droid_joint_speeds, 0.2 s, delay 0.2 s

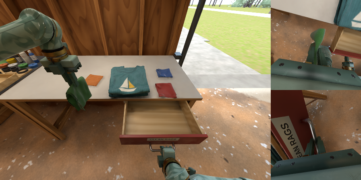R joints 26 42 -82 129 11 -102 27, 338 -146 713, 66 0 -75, -75 -1 -66, 12. L joints 109 51 -82 99 144 -129 -84, 508 272 1040, 0 0 -100, 1 -100 0, 12. Torso joints 267. Base. Head 0 43. Camera 180 0 1307, 73 0 -68, 0 -100 0

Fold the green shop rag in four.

[-0.02, 0.00, 0.03, 0.07, 0.03, -0.08, -0.01, 0.69, 0.00, 0.01, 0.00, 0.01, 0.00, 0.00, 0.01, 0.94, 0.000, 0.000, 0.000, 0.00, 0.00, 0.00]
